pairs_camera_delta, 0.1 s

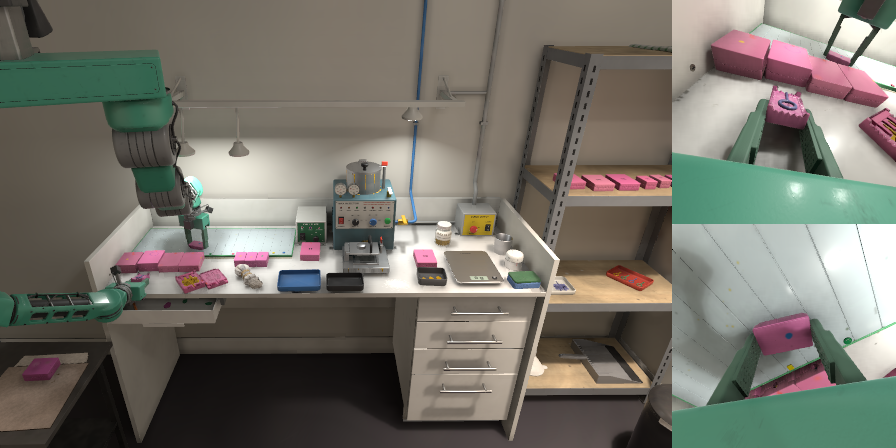R -555 85 1778, 0 90 44, 95 15 -29, 63. L -690 201 1560, -2 -18 98, 100 -1 1, 39. Base. Camera 1633, 0 -90 -44

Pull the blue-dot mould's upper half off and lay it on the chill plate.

R: position x=+0 y=+0 z=+0 rotation rx=+0.0 ry=+0.1 rz=+0.0 grip=+10 | L: position x=+0 y=+0 z=+0 grip=-15 | base forward=+0 left=+0 turn_left=+0.0
